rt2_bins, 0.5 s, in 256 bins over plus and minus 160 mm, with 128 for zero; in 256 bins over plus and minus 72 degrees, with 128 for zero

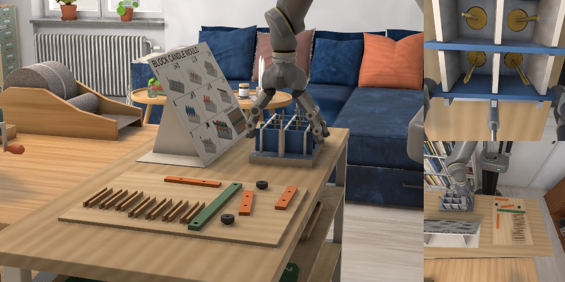R 507 -121 857, -1 -1 -100, -99 -16 1, 146, tips 0 -85 177, 30 101 174, 0 84 179, -30 95 177. Camera -26 1428 1264, 41 -87 -26, -90 -43 -1

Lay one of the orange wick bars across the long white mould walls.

0 128 128 135 128 128 128 0 128 124 128 128 146 115 128 133 127 128 147 116
